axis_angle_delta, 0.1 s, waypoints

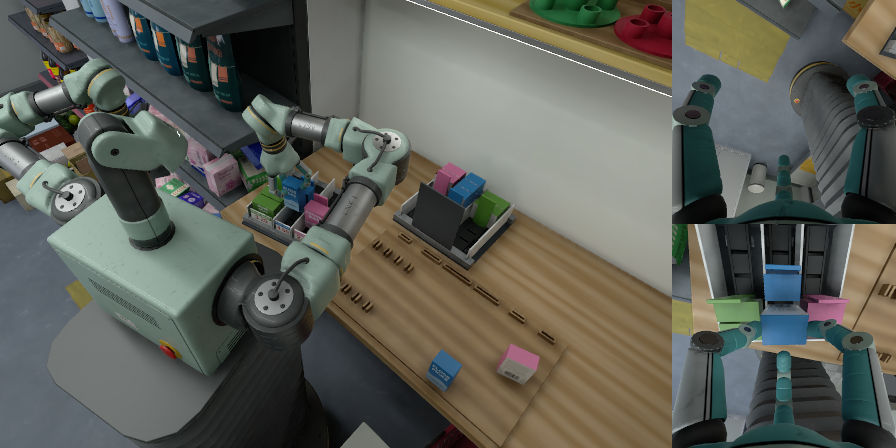R 434 47 165, 17 -6 -98, -51 -86 -4, 44, tips 0 -34 146, 30 18 146, -18 10 143. L 273 400 205, 0 0 -100, 68 -74 0, 142, tips 0 82 147, 71 -41 147, -71 -41 147. Base. Camera -200 -450 929, 57 32 -75, 50 -87 1

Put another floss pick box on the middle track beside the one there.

right position: 0.0 0.0 -0.4; rotation: 0.83 -0.56 -0.09 0.1; gripper: 2.9; thumb: 0.0 1.0 -0.3; index: -0.9 -1.3 -0.4; middle: -0.1 0.1 0.0
left position: 0.0 0.0 0.0; thumb: 0.0 0.0 0.0
base: 0.0 0.0 0.0
